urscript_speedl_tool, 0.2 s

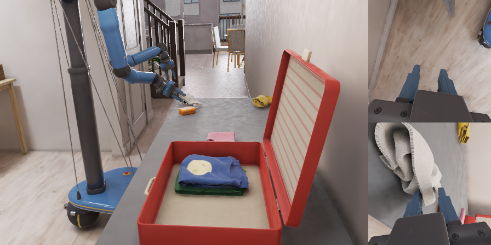R -34 524 2017, 79 50 -36, 46 -87 -21, 32. L -108 463 2327, 25 97 5, -95 26 -19, 36. Base. Camera 574, -1 32 95, 100 4 0

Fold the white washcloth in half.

speedl(in_tool([-0.003, 0.003, -0.002, 0.00, 0.00, 0.00]), a=5) # right
rq_move(255) # right
speedl(in_tool([0.000, 0.000, 0.000, 0.00, 0.00, 0.00]), a=5) # left
rq_move(159) # left
set_base([0.000, 0.000, 0.00])
